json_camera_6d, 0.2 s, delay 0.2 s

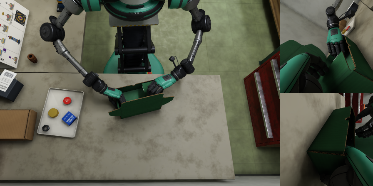R -122 74 1130, 12 87 48, 98 -19 11, 4, tips 16 41 123, 21 59 123, 4 60 124, -13 60 122, -27 61 109. L 76 0 1096, -37 73 58, 83 -3 56, 49, tips 13 -13 124, 21 -78 125, 4 -77 125, -13 -76 122, -28 -78 109. Base. Camera 1111, 3 -34 -94
{"right": {"position": [-0.122, 0.074, 1.130], "rotation": [-0.186, -0.453, 0.872, 0.975, -0.193, 0.107], "gripper": 0.004, "thumb": [0.016, 0.041, 0.123], "index": [0.021, 0.059, 0.123], "middle": [0.004, 0.060, 0.124], "ring": [-0.013, 0.060, 0.122], "little": [-0.027, 0.061, 0.109]}, "left": {"position": [0.076, 0.000, 1.096], "rotation": [-0.426, -0.687, 0.588, 0.827, -0.033, 0.561], "gripper": 0.049, "thumb": [0.013, -0.013, 0.124], "index": [0.021, -0.078, 0.125], "middle": [0.004, -0.077, 0.125], "ring": [-0.013, -0.076, 0.122], "little": [-0.028, -0.078, 0.109]}, "base": [0.000, 0.000, 0.000]}

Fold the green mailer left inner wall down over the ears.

{"right": {"position": [-0.121, 0.080, 1.143], "rotation": [-0.188, -0.429, 0.884, 0.972, -0.209, 0.105], "gripper": 0.000, "thumb": [0.019, 0.071, 0.107], "index": [0.020, 0.049, 0.120], "middle": [0.004, 0.055, 0.122], "ring": [-0.012, 0.057, 0.120], "little": [-0.027, 0.061, 0.109]}, "left": {"position": [0.072, 0.008, 1.105], "rotation": [-0.388, -0.649, 0.655, 0.895, -0.094, 0.436], "gripper": 0.031, "thumb": [0.016, -0.024, 0.123], "index": [0.021, -0.074, 0.125], "middle": [0.004, -0.075, 0.125], "ring": [-0.013, -0.072, 0.122], "little": [-0.028, -0.074, 0.109]}, "base": [0.000, 0.000, 0.000]}
